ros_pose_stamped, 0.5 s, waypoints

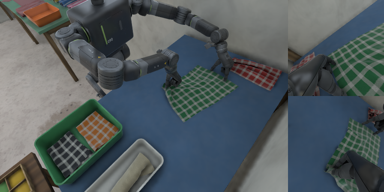R 408 44 22, -17 -44 -88, 33 81 -48, 0, tips 14 41 126, 16 56 127, 7 45 64, -10 42 58, -22 41 52. L 598 304 15, -4 -17 -98, -96 29 -1, 67, tips 15 13 123, 16 -95 127, 6 -44 75, -10 -40 66, -22 -39 60. Base. Camera 778 -454 740, -48 39 -79, 74 66 -12
right_pose: {position: {x: 0.4075, y: 0.0439, z: 0.0217}, orientation: {x: -0.185, y: -0.951, z: 0.242, w: 0.045}}
right_gripper: {position: 0.0000}
right_thumb: {thumb_x: 0.0142, thumb_y: 0.0406, thumb_z: 0.1259}
right_index: {index_x: 0.0159, index_y: 0.0555, index_z: 0.1266}
right_middle: {middle_x: 0.0066, middle_y: 0.0446, middle_z: 0.0644}
right_ring: {ring_x: -0.0096, ring_y: 0.0418, ring_z: 0.0576}
right_little: {little_x: -0.0217, little_y: 0.0411, little_z: 0.0524}
left_pose: {position: {x: 0.5982, y: 0.3035, z: 0.0145}, orientation: {x: 0.592, y: -0.801, z: 0.055, w: 0.068}}
left_gripper: {position: 0.0667}
left_thumb: {thumb_x: 0.0148, thumb_y: 0.0126, thumb_z: 0.1228}
left_index: {index_x: 0.0156, index_y: -0.0945, index_z: 0.1267}
left_middle: {middle_x: 0.0063, middle_y: -0.0437, middle_z: 0.0747}
left_ring: {ring_x: -0.0096, ring_y: -0.0403, ring_z: 0.0656}
left_little: {little_x: -0.0216, little_y: -0.0390, little_z: 0.0598}
base: {forward: 0.0000, left: 0.0000, turn_left: 0.000}

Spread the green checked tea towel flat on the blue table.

right_pose: {position: {x: 0.4124, y: 0.0547, z: 0.0163}, orientation: {x: -0.190, y: -0.976, z: 0.101, w: 0.017}}
right_gripper: {position: 0.0001}
right_thumb: {thumb_x: 0.0152, thumb_y: 0.0534, thumb_z: 0.1222}
right_index: {index_x: 0.0178, index_y: 0.0412, index_z: 0.1218}
right_middle: {middle_x: 0.0066, middle_y: 0.0446, middle_z: 0.0643}
right_ring: {ring_x: -0.0098, ring_y: 0.0413, ring_z: 0.0581}
right_little: {little_x: -0.0213, little_y: 0.0407, little_z: 0.0528}
left_pose: {position: {x: 0.5982, y: 0.3030, z: 0.0133}, orientation: {x: 0.592, y: -0.801, z: 0.051, w: 0.070}}
left_gripper: {position: 0.0676}
left_index: {index_x: 0.0146, index_y: -0.0958, index_z: 0.1256}
left_middle: {middle_x: 0.0063, middle_y: -0.0437, middle_z: 0.0748}
left_ring: {ring_x: -0.0096, ring_y: -0.0408, ring_z: 0.0655}
left_little: {little_x: -0.0214, little_y: -0.0390, little_z: 0.0600}
base: {forward: 0.0000, left: -0.0001, turn_left: 0.000}
